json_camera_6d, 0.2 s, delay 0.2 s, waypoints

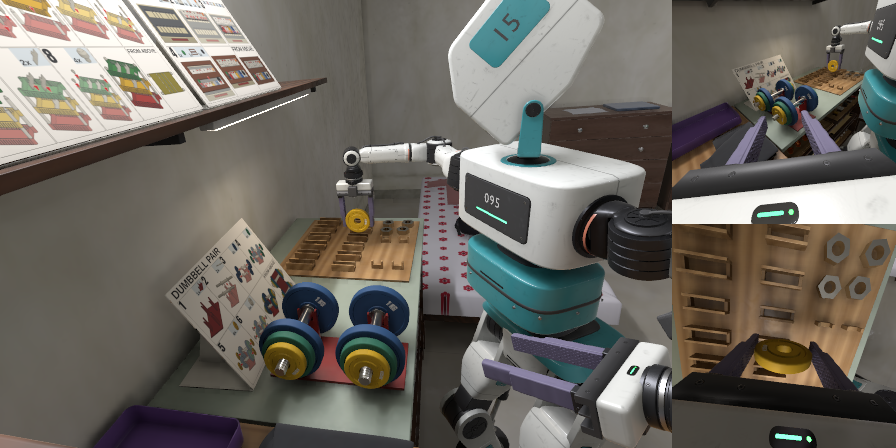R 86 -4 1477, 12 91 40, 96 0 -28, 93. L 242 186 547, -56 4 83, 78 -32 54, 64. Base. Camera 695, -10 -91 -40
{"right": {"position": [0.086, -0.004, 1.477], "rotation": [0.259, -0.418, 0.871, 0.959, 0.000, -0.285], "gripper": 0.093}, "left": {"position": [0.242, 0.186, 0.547], "rotation": [-0.285, -0.946, -0.151, 0.779, -0.321, 0.539], "gripper": 0.064}, "base": [0.000, 0.000, 0.000]}

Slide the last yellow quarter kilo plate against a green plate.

{"right": {"position": [0.093, 0.014, 1.427], "rotation": [0.264, -0.406, 0.875, 0.961, 0.029, -0.276], "gripper": 0.079}, "left": {"position": [0.242, 0.186, 0.547], "rotation": [-0.285, -0.946, -0.152, 0.779, -0.321, 0.539], "gripper": 0.064}, "base": [0.000, 0.000, 0.000]}
